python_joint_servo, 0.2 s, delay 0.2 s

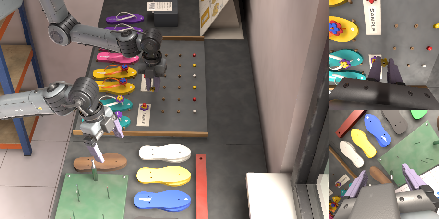R joints 18 -6 -16 97 0 -101 17, 545 -88 1005, 23 8 -97, 1 -100 -8, 94. L joints 4 4 3 97 20 -103 -95, 450 317 893, 0 0 -100, 95 30 0, 20. Torso joints 549. Base. Camera 1195 -847 2080, -37 62 -69, 87 50 -1
right.servo_j([0.310, -0.098, -0.285, 1.690, 0.006, -1.765, 0.296])
right.gripper.move(0.094)
left.servo_j([0.075, 0.078, 0.048, 1.699, 0.347, -1.790, -1.661])
left.gripper.move(0.020)
torso.move(0.549)
base.move(0.000, 0.000, 0.000)

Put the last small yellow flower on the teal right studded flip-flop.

left.servo_j([-0.013, 0.077, -0.143, 1.815, 0.346, -1.801, -1.518])
left.gripper.move(0.016)
